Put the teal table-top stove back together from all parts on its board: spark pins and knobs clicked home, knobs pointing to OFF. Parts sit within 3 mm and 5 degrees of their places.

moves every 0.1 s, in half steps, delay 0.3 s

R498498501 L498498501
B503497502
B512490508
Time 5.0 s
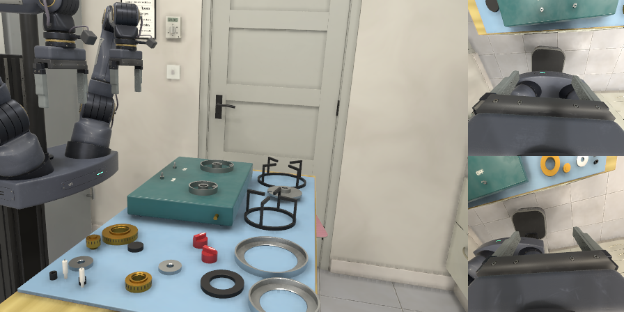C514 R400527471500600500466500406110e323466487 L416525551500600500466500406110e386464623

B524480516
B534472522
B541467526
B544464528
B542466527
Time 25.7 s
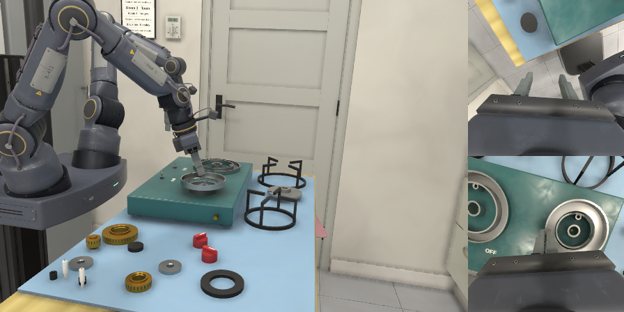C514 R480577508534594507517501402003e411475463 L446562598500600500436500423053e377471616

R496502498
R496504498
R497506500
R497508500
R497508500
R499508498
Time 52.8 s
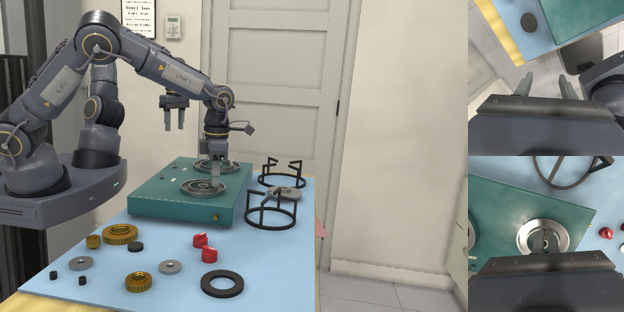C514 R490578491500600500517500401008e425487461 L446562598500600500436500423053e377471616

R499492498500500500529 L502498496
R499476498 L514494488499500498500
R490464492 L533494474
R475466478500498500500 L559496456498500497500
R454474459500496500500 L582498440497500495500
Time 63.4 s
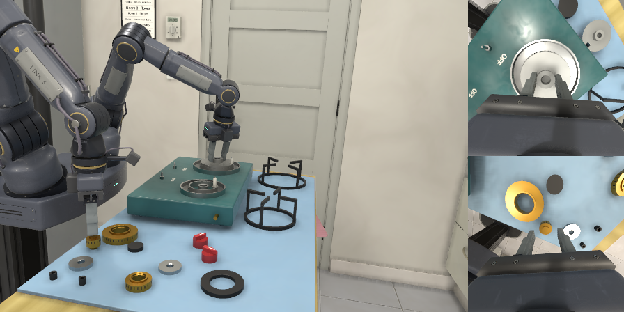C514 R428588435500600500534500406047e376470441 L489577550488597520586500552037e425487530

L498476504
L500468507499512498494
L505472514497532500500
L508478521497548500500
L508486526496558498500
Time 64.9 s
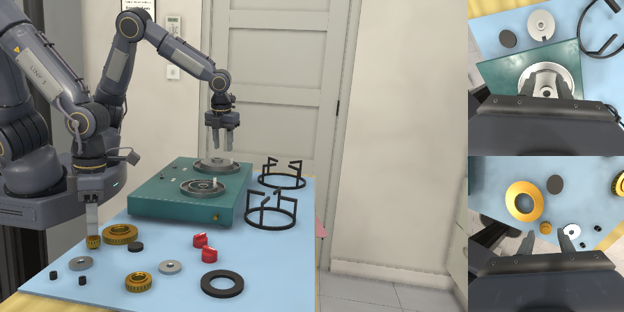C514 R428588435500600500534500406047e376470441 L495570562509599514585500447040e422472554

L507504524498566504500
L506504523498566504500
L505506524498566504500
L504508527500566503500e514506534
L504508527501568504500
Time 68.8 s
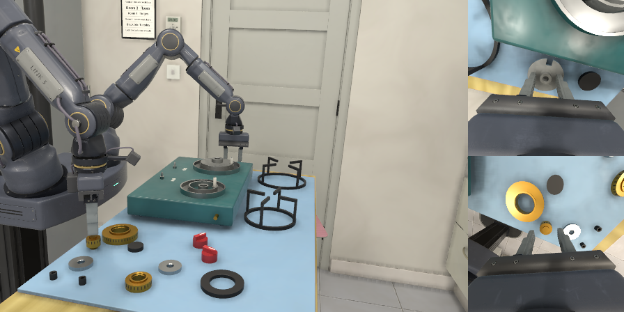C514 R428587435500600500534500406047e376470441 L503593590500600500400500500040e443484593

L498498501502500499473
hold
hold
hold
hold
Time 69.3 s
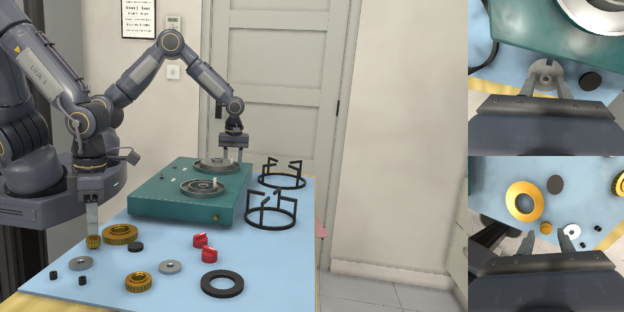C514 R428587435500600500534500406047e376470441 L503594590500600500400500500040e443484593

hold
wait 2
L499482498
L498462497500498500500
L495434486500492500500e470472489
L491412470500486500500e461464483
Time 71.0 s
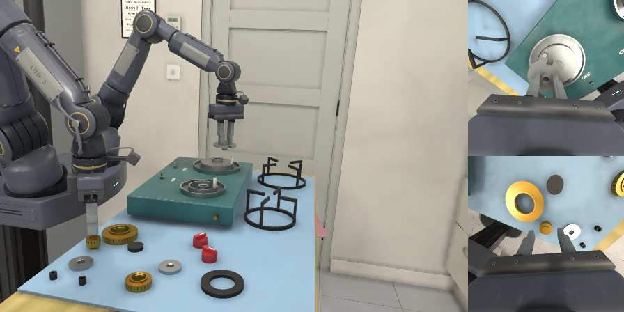C514 R428588435500600500534500406047e376470441 L495563551500600500418500443023e428471578

L474506391500448500500
L473508389499448498500
L473512392499450498500e491522421
L475516395498450501500e491528418
L479518407498456501500
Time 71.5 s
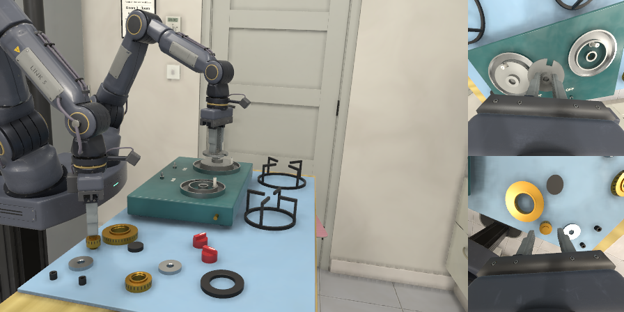C514 R428588435500600500534500406047e376470441 L488563520500600501455501411023e427473560

L484516428499466498500
L488514455499478498500
L492512474500486500500
L495506489
hold
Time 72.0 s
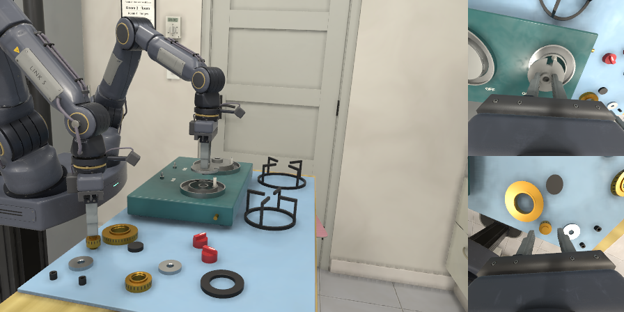C514 R428588434500600500534500406047e376470442 L483568495500600500493500400023e425480540

L500496503497500500500
hold
L500498503500500500500
hold
hold
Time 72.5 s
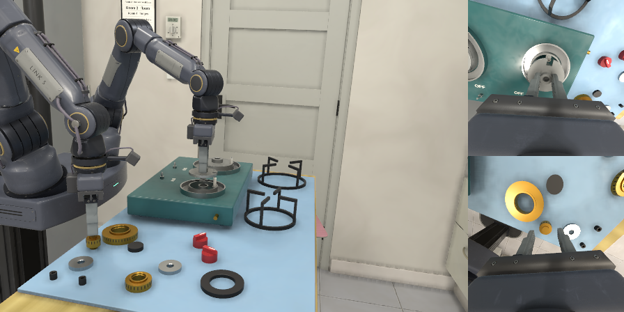C514 R428588435500600500534500406047e376470442 L482569492500600500497500400023e425481537

L498500504
L498504504
L500508503
L500510503
L500510503
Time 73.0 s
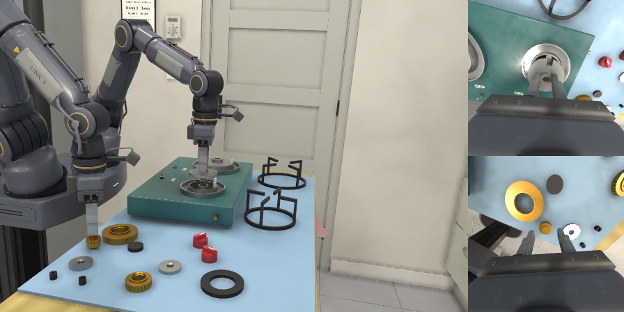C514 R428588434500600500534500406047e376470441 L482570492500600500497500400023e425482537

L497510502
L497510502
L497510502
L500510503
L500508503
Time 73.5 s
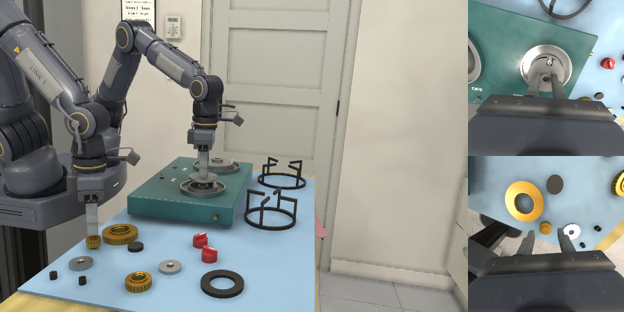C514 R428588434500600500534500406047e376470441 L482573492500600500497500400023e426482537

L498508501
L498508501
L500508503
L498508504
L497506502
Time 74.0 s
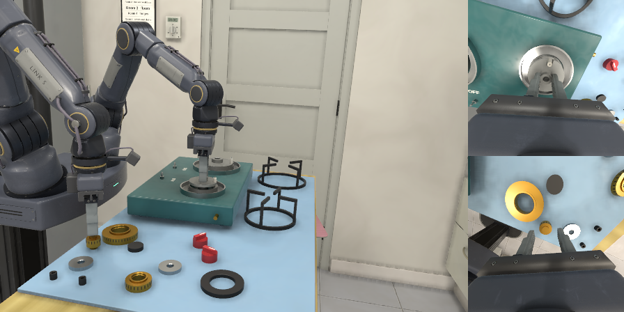C514 R428588434500600500534500406047e376470442 L482576492500600500497500400023e426483536

hold
hold
L500498503
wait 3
R500514503 L498498501500500500510
R498532504 L498498501500500500509
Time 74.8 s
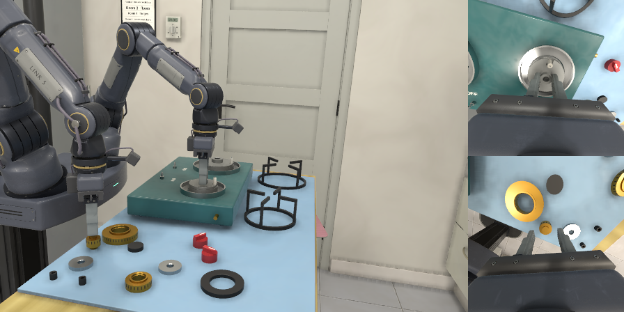C514 R428588434500600500534500406047e376470441 L482578492500600500497500400023e427484536

R498536504
R498528504
R498518501500498500500
R498512501
hold
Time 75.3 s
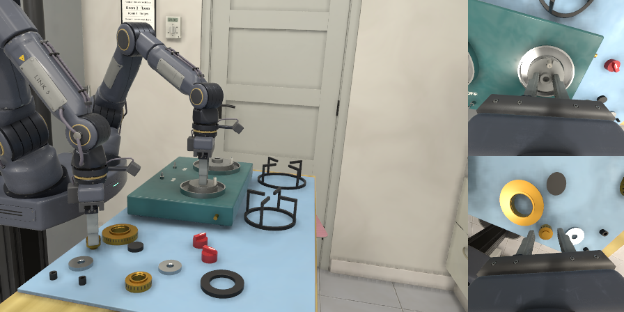C514 R428594435500600500534500406047e380472439 L483578492500600500497500400032e427484535

hold
hold
R500498503500500500473
hold
hold
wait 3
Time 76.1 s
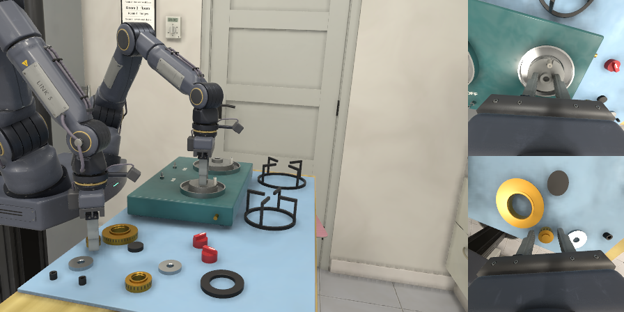C514 R428596435500600500535500406047e383473438 L482578492500600500497500400032e427484535

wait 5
L498500504
hold
L498498504
hold
hold
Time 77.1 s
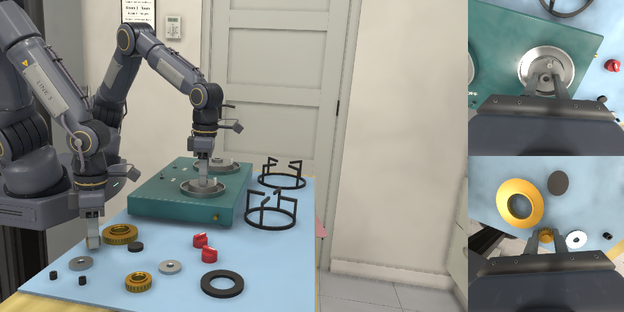C514 R428596435500600500535500406028e383473438 L482578492500600500497500400032e427484535

R501484504 L500484503
R504466512 L499470508500500500535
R517450537 L492464537500508500500
R532442566 L486466571500520500500
R545446588 L483470598500528500500
R554452601 L480476614500532500500
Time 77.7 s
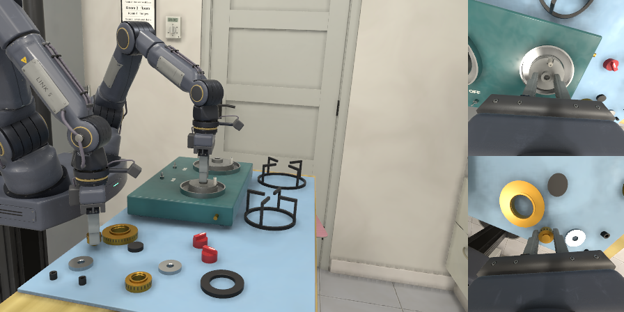C514 R428593436500600500535500406028e381472439 L483575493500600500497500400032e426483537

R556460607 L480480621500534500500
R556468607 L480482621500534500500
R557472609 L479482623500536500500
R558474611 L478482625500536500500
R556476607 L480486621503534500500
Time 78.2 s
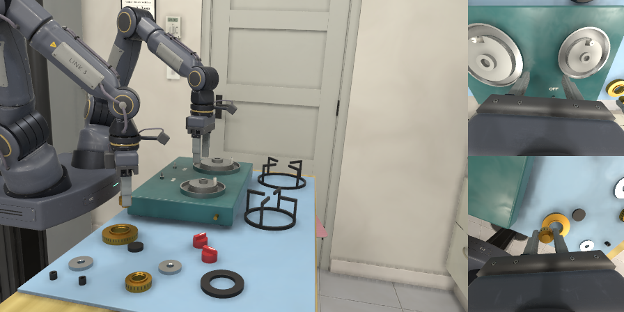C514 R441580459500600500535500406028e383470445 L478567519500600500471500404067e421471558

R557478609 L480488621503536500500
R558480611 L480488624500536500500
R557482609 L479488623500534500500
R560484612 L479490623503536500500
R557488609 L480492614503534500500
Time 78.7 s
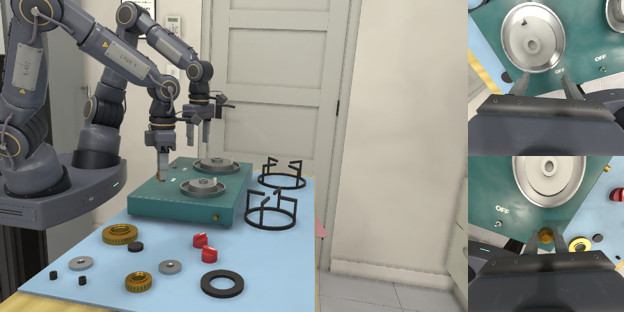C514 R457573489499600500535500406028e401473454 L473563553500600500440500420067e412465584

R558490611 L482494603500530500500
R558490606 L486498581500524500500
R558494606e558550579 L488502555503516500500
R555498603e554558580 L491504533503510500500
R548502589 L496500512
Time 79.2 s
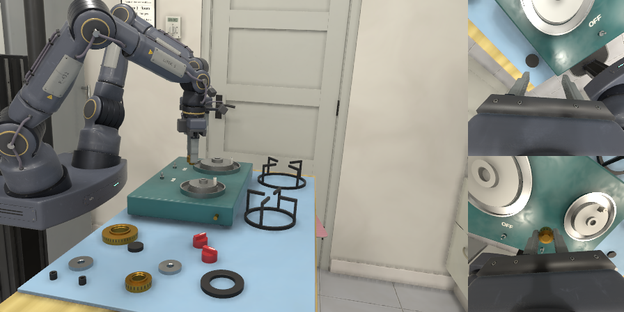C514 R474569520499600500535500406028e420480472 L468561585500600499418500442067e400465601

R537504570 L498498501
R524508544
R516512526
R507508510
hold
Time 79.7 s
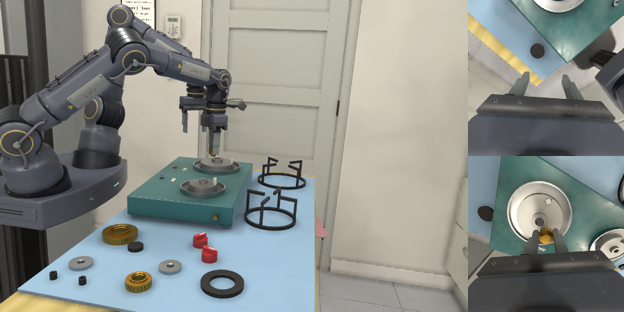C514 R488569546499600500535500406028e432495493 L466562594500600500413500450067e397466603

hold
hold
hold
hold
R497496495 L498498497
L497498495
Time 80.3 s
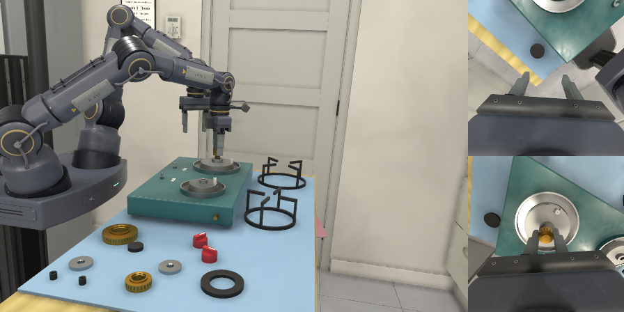C514 R490571550500600500535500406028e434498497 L466562594500600500414500450067e398466603

hold
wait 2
R498500497
R498504497
R498506497
R496508498
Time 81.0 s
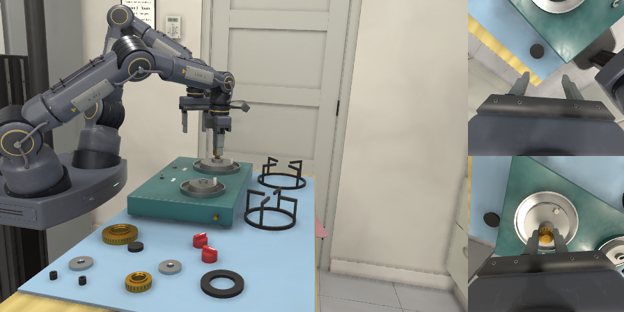C514 R490571550500600500535500406028e434498497 L466562594500600500414500450067e398466603

R497508500
R499508498
R499506498
hold
hold
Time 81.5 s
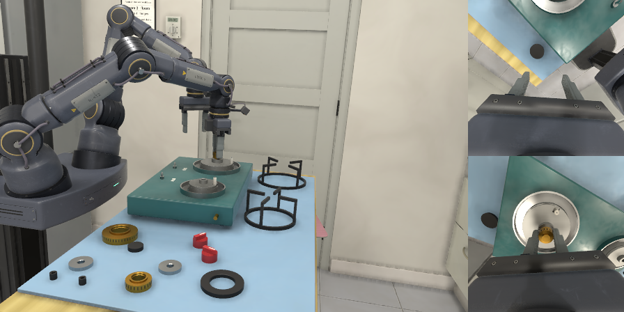C514 R490573549500600500535500406028e434498496 L466562594500600500414500450067e398466603

R497502500500500500510
hold
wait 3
R498498497
R498488497
R497472500
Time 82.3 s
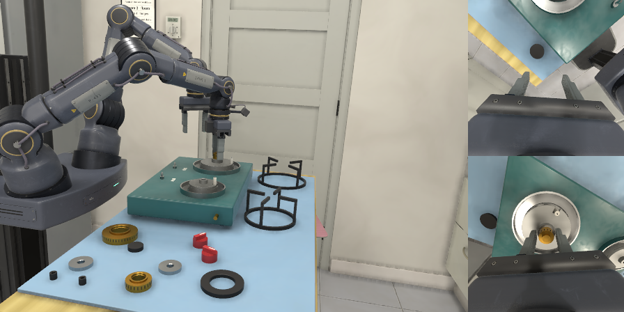C514 R490575550499600500535500406038e435499497 L466562594500600500414500450067e398466603

R491462487500502500540
R479460463500502500540
R466468434500502500540
R449482406500504500529
R443496391500506500500
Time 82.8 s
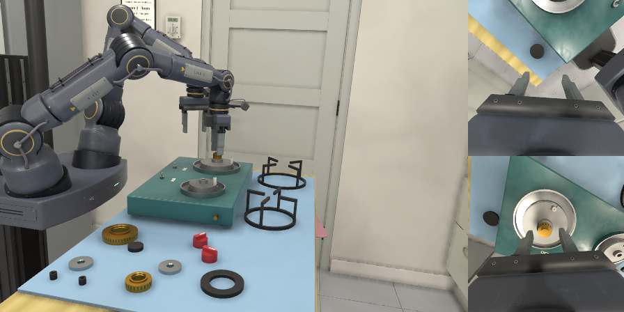C514 R489569547500600500534500406060e433496495 L466562594500600500414500450067e398466603

R438502385500506500500
R437506383500506500500
R437510383500506500500
R438512385500506503500
R439516386500506503500
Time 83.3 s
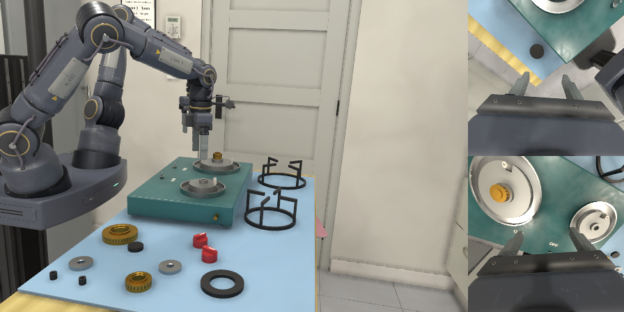C514 R475566521500600500530500405096e421481474 L466562593500600500414500450067e398466603

R440518388500506500500
R439520386500506500500
R439524386498504501500
R442528389498504501500
R441532392498506501500
